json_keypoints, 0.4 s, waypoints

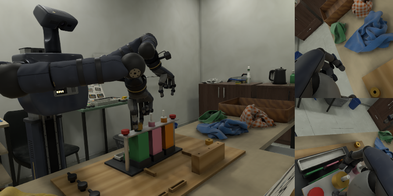R 543 -8 963, 0 0 -100, -50 87 0, 42, tips 15 18 124, 24 75 126, 7 75 125, -10 40 66, -21 39 59. L 478 295 1026, 0 0 -100, -18 -98 0, 36, tips 15 -12 124, 15 -82 126, 6 -43 74, -10 -40 66, -21 -39 60. Base. Camera 1003 -551 1153, -60 79 -14, 80 60 -5
{"right": {"points": [542.9, -8.6, 1082.9, 558.3, -35.4, 962.8, 527.5, 18.8, 963.0], "thumb": [15.4, 17.8, 124.4], "index": [23.7, 75.3, 125.5], "middle": [6.6, 75.0, 124.9], "ring": [-9.7, 40.0, 66.1], "little": [-21.4, 39.2, 59.4]}, "left": {"points": [478.0, 295.2, 1146.3, 472.7, 267.8, 1026.4, 482.8, 322.4, 1026.3], "thumb": [15.4, -11.9, 124.0], "index": [15.2, -81.6, 125.6], "middle": [6.5, -43.3, 73.7], "ring": [-9.9, -40.0, 65.6], "little": [-21.2, -38.9, 59.6]}, "base": [0.0, 0.0, 0.000]}

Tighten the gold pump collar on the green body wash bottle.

{"right": {"points": [542.5, -7.5, 1082.7, 565.4, -28.7, 962.8, 519.7, 13.7, 962.7], "thumb": [15.5, 17.9, 124.4], "ring": [-9.8, 40.4, 65.6], "little": [-21.3, 39.2, 60.1]}, "left": {"points": [478.1, 295.4, 1146.1, 472.7, 268.1, 1026.2, 482.8, 322.4, 1026.1], "thumb": [15.1, -11.6, 123.9], "index": [15.1, -81.1, 125.4], "middle": [6.5, -43.3, 73.8], "ring": [-10.0, -40.1, 65.8], "little": [-20.9, -38.9, 59.6]}}
